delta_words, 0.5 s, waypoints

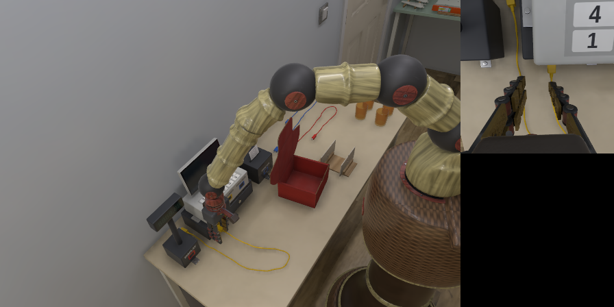R -173 1055 680, -5 100 3, 61 0 80, 40. Base. Camera 1954, -9 69 72, 99 13 0

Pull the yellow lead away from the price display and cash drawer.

R left 17 down 1 near 35 ccw 1 B500500499
